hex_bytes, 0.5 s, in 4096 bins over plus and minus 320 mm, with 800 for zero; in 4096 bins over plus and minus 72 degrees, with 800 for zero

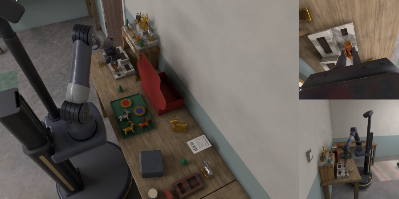R -229 1069 1128, 5 99 15, -88 12 -46, 20. Base. Camera 1147, 1 79 61, 100 -2 0

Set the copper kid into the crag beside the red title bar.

7F27EC8187FB7FF82DFFF800800800
